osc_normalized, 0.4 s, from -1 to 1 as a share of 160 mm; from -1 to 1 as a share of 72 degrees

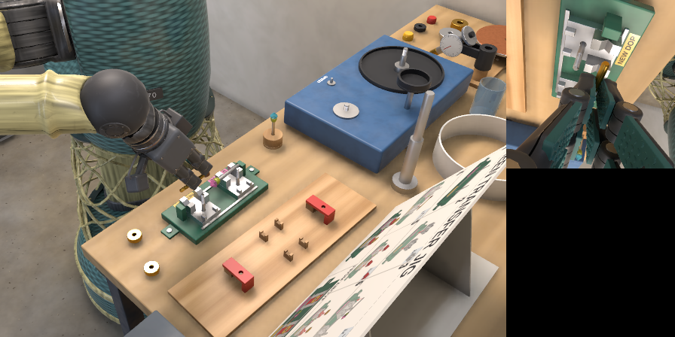R 515 19 102, -23 45 -86, -89 -46 0, 5. Camera 1137 -105 697, -68 25 -68, 34 94 1

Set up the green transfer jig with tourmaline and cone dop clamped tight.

[-0.005, -0.003, -0.016, 0.000, -0.003, 0.009, 1.00]
